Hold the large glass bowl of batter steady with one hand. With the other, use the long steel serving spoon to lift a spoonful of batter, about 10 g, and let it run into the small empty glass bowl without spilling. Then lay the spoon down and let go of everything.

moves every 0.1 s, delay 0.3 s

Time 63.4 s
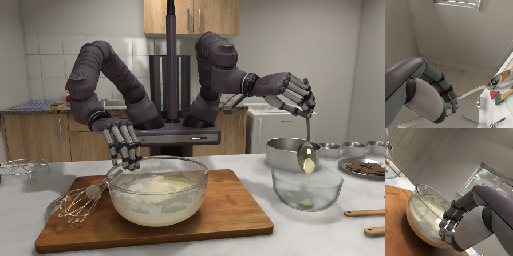C512 R468557419540581457555441441000t516535639i522547641m504549641r488556635l472545621e417487536 L578528438582556490476550583000t514465639i519453640m504455639r487458636l473457620e518481553

hold
hold
hold
hold
hold
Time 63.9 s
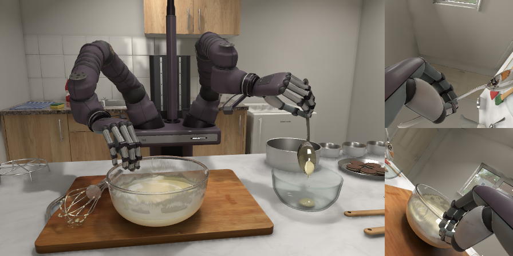C512 R468557419540581457555441441000t516535639i522547641m504549641r488556635l472545621e417487536 L578528438582556490476550583000t514465639i519453640m504455639r487458636l473457620e518481553

hold
hold
hold
hold
Lt501472489r501503498
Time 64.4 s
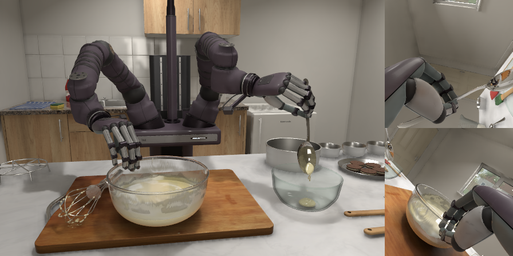C512 R468557419540581457555441441000t516535639i522547641m504549641r488556635l472545621e417487536 L578528438582556490476550583000t514465639i519453640m504455639r487458636l473457620e518481553

hold
hold
hold
hold
hold
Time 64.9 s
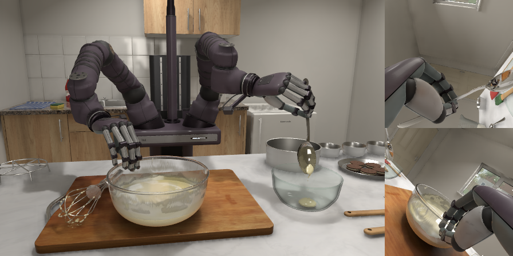C512 R468557419540581457555441441000t516535639i522547641m504549641r488556635l472545621e417487536 L578528438582556490476550583000t514465639i519453640m504455639r487457636l473457620e518481553

hold
hold
hold
hold
hold
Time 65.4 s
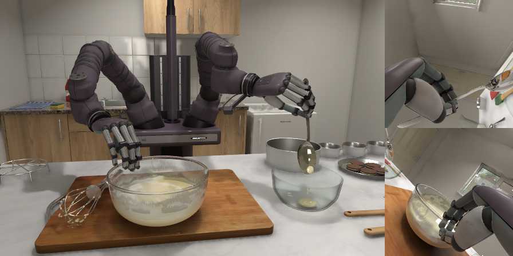C512 R468557419540581457555441441000t516535639i522547641m504549641r488556635l472545621e417487536 L578528438582556490476550583000t514465639i519453640m504454639r487457636l473457620e518481553

hold
hold
hold
hold
hold
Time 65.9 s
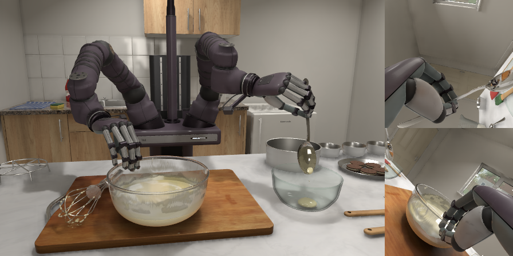C512 R468557419540581457555441441000t516535639i522547641m504549641r488556636l472545621e417487536 L578528438582556490476550583000t514465639i519453640m504454639r487457636l473457620e518481553

hold
hold
hold
hold
hold
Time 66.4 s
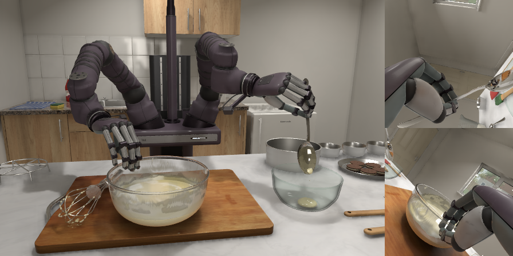C512 R468557419540581457555441441000t516535639i522547641m504549641r488556636l472545621e417487536 L578528438582556490476550583000t514465639i519453640m504454639r487457636l473457620e518481553

hold
hold
Rt506526490r500496498
hold
hold
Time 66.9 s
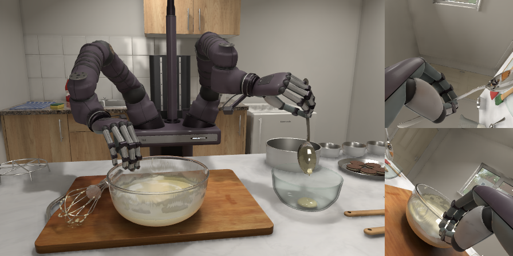C512 R468557419540581457555441441000t516535639i522547641m504549641r488556636l472545621e417487536 L578528438582556490476550583000t514465639i519453640m504454639r487457636l473457620e518481553

hold
hold
hold
hold
hold
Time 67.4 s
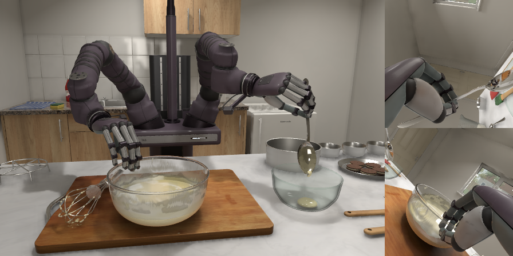C512 R468557419540581457555442441000t516535639i522547641m504549641r487556635l472545621e417487536 L578528438582556490476550583000t514465639i519453640m504454639r487457636l473457620e518481553

hold
hold
hold
hold
hold
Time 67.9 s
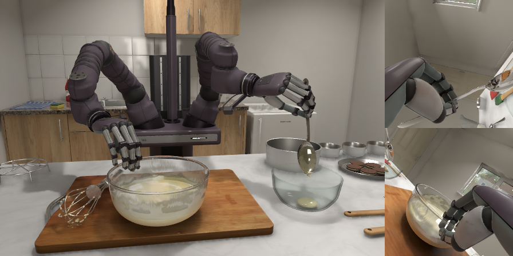C512 R468557419540581457555442441000t516535639i522547641m504549641r487556635l472545621e417487536 L578528438582556490476550583000t514465639i519453640m504454639r487457636l473457620e518481553

hold
hold
hold
hold
hold
